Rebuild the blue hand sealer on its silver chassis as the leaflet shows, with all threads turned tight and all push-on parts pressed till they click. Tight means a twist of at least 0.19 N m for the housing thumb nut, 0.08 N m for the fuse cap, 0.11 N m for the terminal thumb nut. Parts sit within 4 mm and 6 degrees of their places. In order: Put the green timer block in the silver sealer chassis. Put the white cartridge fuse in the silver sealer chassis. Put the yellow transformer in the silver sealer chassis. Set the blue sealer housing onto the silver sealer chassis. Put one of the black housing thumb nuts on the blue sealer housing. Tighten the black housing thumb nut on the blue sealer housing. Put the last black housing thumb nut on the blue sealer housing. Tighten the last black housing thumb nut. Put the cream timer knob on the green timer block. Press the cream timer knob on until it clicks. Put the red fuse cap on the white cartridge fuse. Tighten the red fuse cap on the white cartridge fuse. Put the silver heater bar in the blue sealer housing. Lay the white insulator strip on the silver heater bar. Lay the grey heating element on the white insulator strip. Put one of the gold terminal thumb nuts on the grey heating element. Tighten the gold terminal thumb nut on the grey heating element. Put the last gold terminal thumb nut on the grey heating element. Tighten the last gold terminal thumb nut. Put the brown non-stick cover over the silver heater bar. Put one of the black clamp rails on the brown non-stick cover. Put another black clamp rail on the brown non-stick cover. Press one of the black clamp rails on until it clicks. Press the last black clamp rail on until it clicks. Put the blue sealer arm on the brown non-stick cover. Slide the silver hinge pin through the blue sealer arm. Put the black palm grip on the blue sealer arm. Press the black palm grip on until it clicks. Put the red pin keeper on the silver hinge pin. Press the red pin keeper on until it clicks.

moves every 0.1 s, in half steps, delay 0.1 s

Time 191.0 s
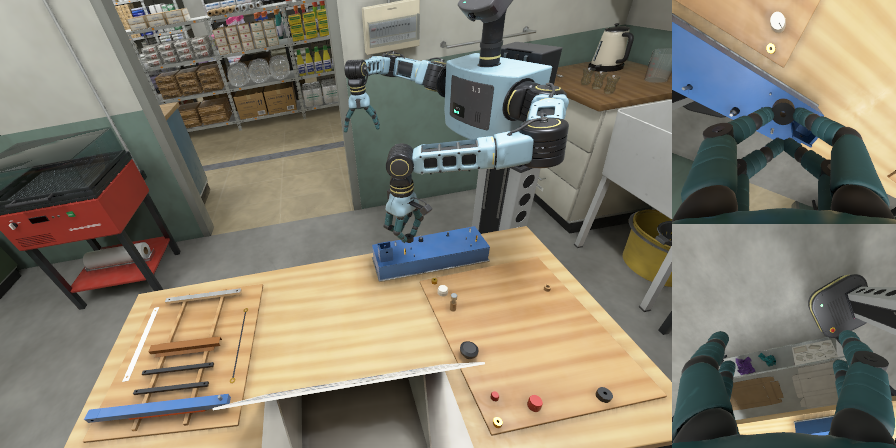C536 R508630592501600500599499489112t519434631i519566631m481566631r481434631e549590656 L527650440501600499419500442018t518516630i519482631m481494627r481506627e602589428

L478548587503542500500
L486556558503528500500
L494560535501516502500
L499552516500508500500
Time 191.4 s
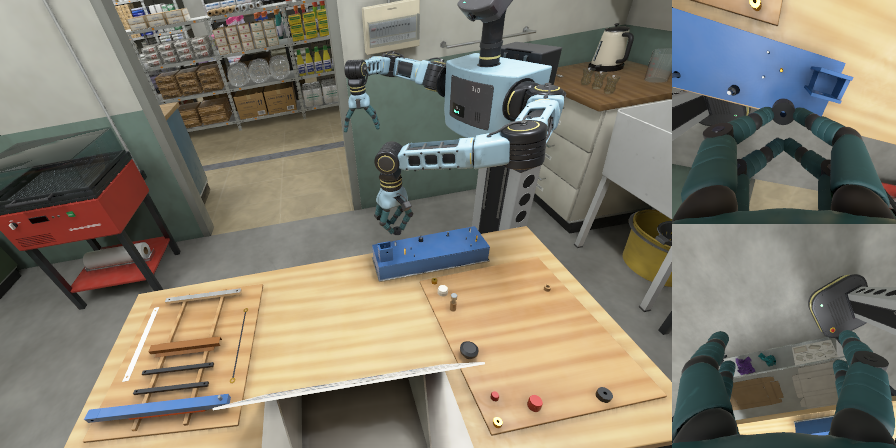C536 R508631593501600500599499489112t519434631i519566631m481566631r481434631e549590656 L522657455500600499406500465018t518516630i519482631m481494627r481506627e595592432

L500540507
L501524502
hold
L503504500501500502500
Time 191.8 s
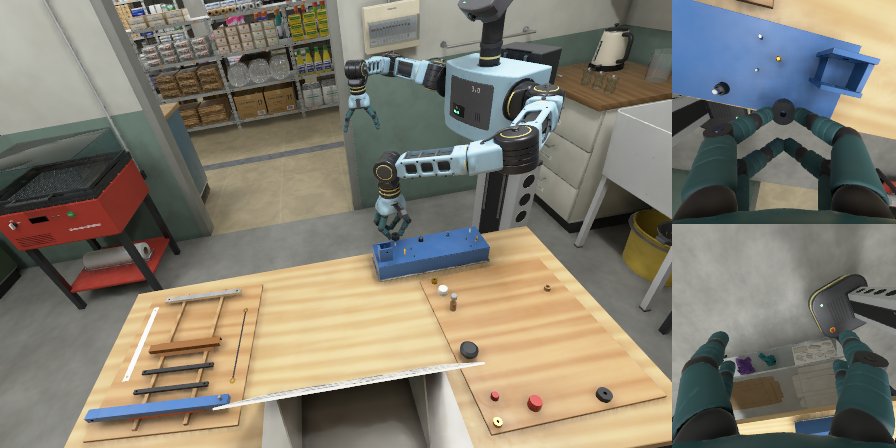C536 R508630593501600500599499489112t519434631i519566631m481566631r481434631e549590656 L521664457500600499405500468018t518516630i519482631m481494627r481506627e593595433

hold
hold
hold
hold
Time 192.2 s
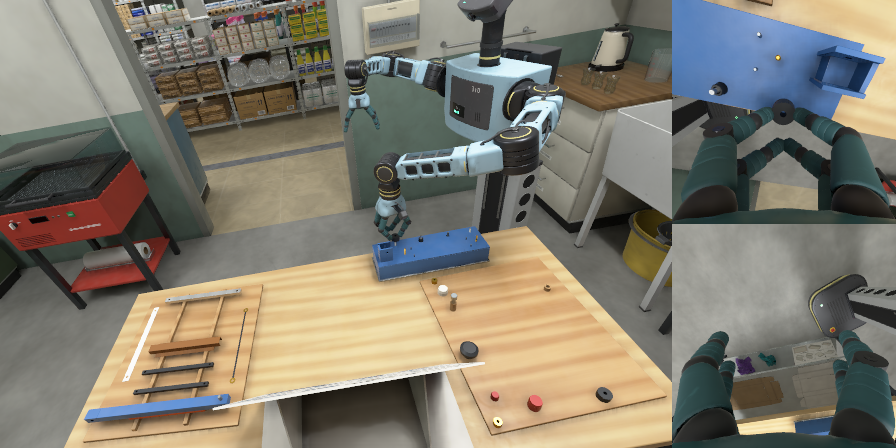C536 R508630593501600500599499489112t519434631i519566631m481566631r481434631e549590656 L521664457500600500405500468018t518516630i519482631m481494627r481506627e593595433

L503500498
hold
hold
L503498498
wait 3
L503502500
